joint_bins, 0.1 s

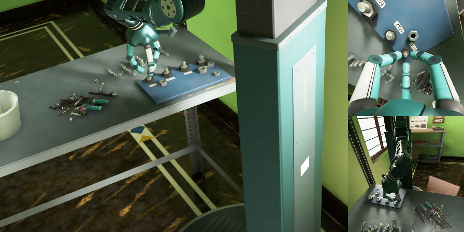R joints 10 5 78 -40 -82 -89, 391 -127 755, 0 0 -100, 10 100 0, 23, tips 0 -20 152, 17 10 153, -17 10 152. Torso joints 752. Base. Camera -648 1034 1566, 54 -65 -54, -81 -57 -12

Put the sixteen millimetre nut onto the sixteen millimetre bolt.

128 128 128 128 128 128 52 128 125 128 130 130 128 125 130 128 128 128 128 128
